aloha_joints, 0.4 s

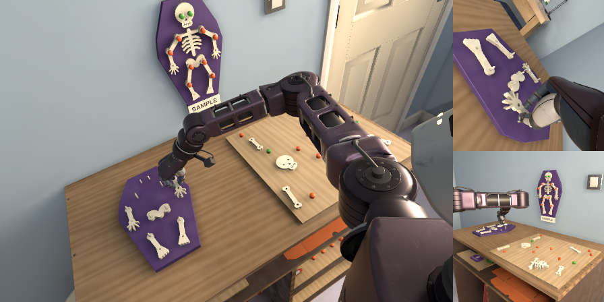R joints 82 81 -92 100 86 -42 -18, 494 -370 64, 12 -17 -98, 83 56 0, 2, tips 12 28 104, 13 49 105, 6 37 60, -8 34 53, -18 33 48. Torso joints 607. Base. Camera 218 84 640, 17 -70 -69, -99 -11 -13
[1.432, 1.410, -1.604, 1.750, 1.496, -0.730, -0.313, 0.03, 0.012, 0.028, 0.104, 0.013, 0.049, 0.105, 0.006, 0.037, 0.060, -0.008, 0.034, 0.053, -0.018, 0.033, 0.048, 0.607, 0.000, 0.000, 0.000]

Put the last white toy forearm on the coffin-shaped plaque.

[1.425, 1.409, -1.607, 1.752, 1.488, -0.717, -0.308, 0.00, 0.012, 0.031, 0.104, 0.013, 0.046, 0.105, 0.006, 0.037, 0.060, -0.008, 0.034, 0.053, -0.017, 0.033, 0.047, 0.607, 0.000, 0.000, 0.000]
